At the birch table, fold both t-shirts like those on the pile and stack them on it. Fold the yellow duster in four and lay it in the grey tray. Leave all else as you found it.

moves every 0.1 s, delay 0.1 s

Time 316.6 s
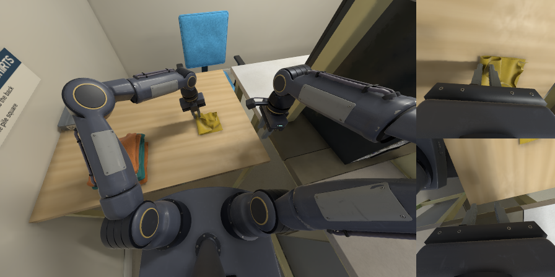C558 R555615328500600500491500600040e578533257 L486641371513599503596486525014e427562313 E495558

L504499500500500500495
hold
hold
hold
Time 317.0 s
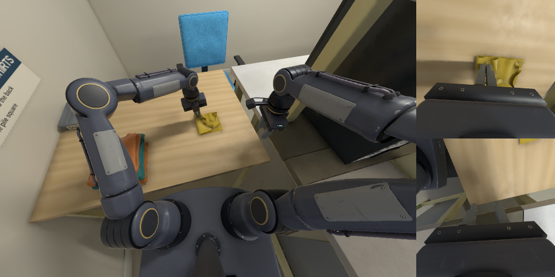C558 R555615328500600500491500600040e578533257 L488641371513599503596487526002e429562314 E495558

L500499500
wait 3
L501495499500500503500
L503490500499499505500
L506486501498498507500
L508486502498496507500
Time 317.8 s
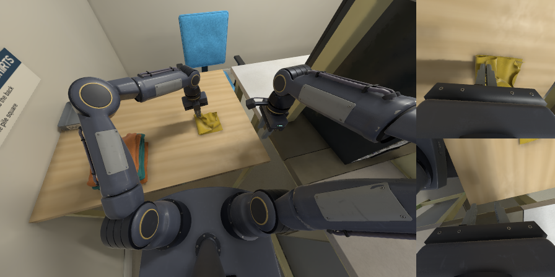C558 R555615328500600500491500600040e578533257 L488639371508600502596491526002e433561314 E495558

L510487503498495508500
L512488505497495509500
L514492506497496510500
L515496506497495511500
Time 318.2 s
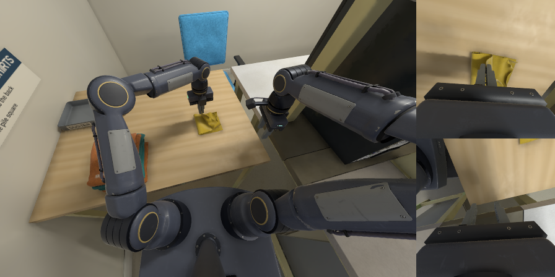C558 R555615328500600500491500600040e578533257 L492634373499600499595502532002e441562316 E495558

L515500505496495512500
L515504505496495512500
L514507506496495512500
L514509506495495512500
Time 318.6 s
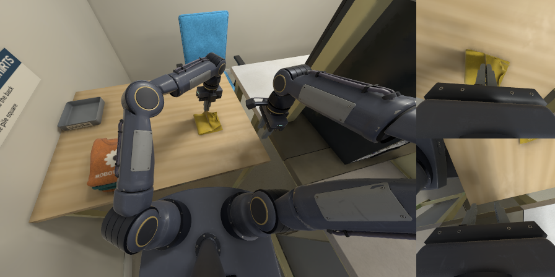C558 R555615328500600500491500600040e578533257 L498634376483598493591518538002e458569321 E495558

L512510505495495511500
L509510503496496509500
L504508502497496507500
L503505500498497505500
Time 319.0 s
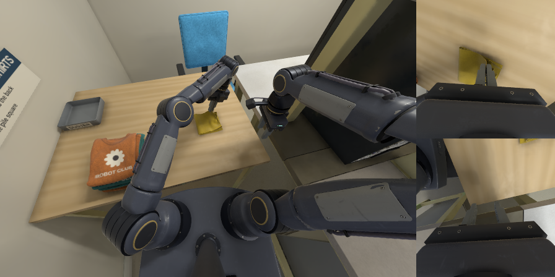C558 R555615328500600500491500600040e578533257 L504638378469594484584535542002e476584323 E495558

L503502499499499503500
hold
hold
hold
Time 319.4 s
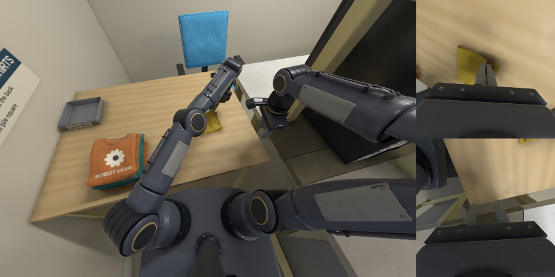C558 R555615327500600500491500600040e578533257 L505640379465592482581539543002e485593323 E495558

hold
hold
Le503498498
L498499498
hold
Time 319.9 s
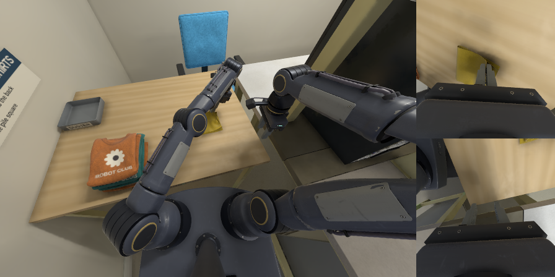C558 R555615328500600500491500600040e578533257 L505640378465592482581539543002e485592322 E495558

hold
hold
hold
L499500499501500499510
L499500499502500497513
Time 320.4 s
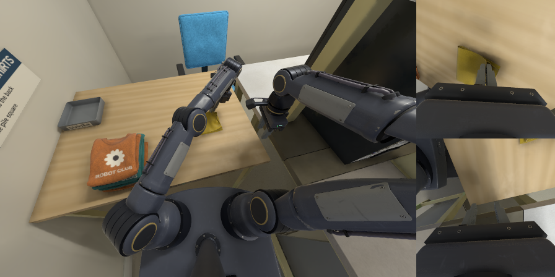C558 R555615328500600500491500600040e578533257 L505640378465592482581539543002e485591322 E495558

L499500498502500496500
L500500498502500495500
L502500500503500495500
L503498501503500495500
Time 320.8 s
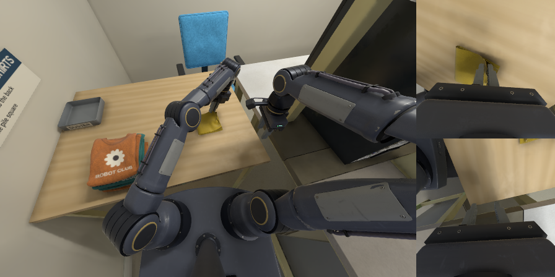C558 R555615328500600500491500600040e578533257 L505640378471594484584533544015e479582322 E495558

L505498501502500496500
L507497502502500496500
L509495503503500495500
L509491503504500493505
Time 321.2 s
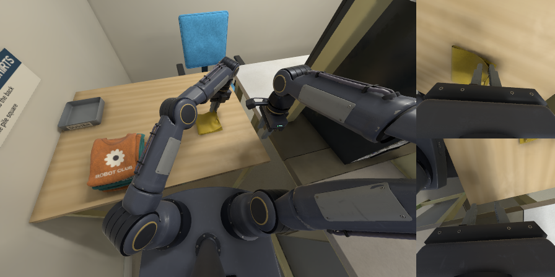C558 R555615328500600500491500600040e578533257 L507640379475596487585528545015e478581322 E495558

L506485502504501492500
L503482501504502492500
L502487500
hold
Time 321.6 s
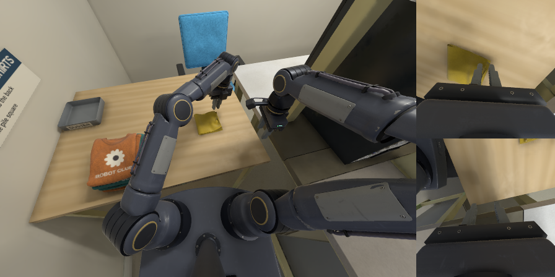C558 R555615328500600500491500600040e578533257 L511634381486599494588515545020e473574320 E495558

hold
hold
hold
hold
L495496496501501498503
